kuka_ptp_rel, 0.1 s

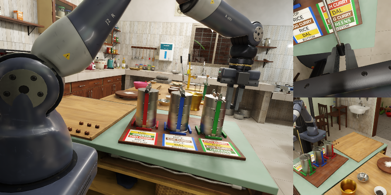R joints 63 46 59 0 75 -59, 312 -497 192, 1 0 -100, -7 -100 0, 14. Torso joints 497. Base. Camera -252 -233 316, 98 3 -22, 5 -99 9

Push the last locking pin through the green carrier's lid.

PTP_REL {A1 -0.37, A2 0.23, A3 -0.53, A4 0.00, A5 0.29, A6 0.38}
GRIP(7.3)
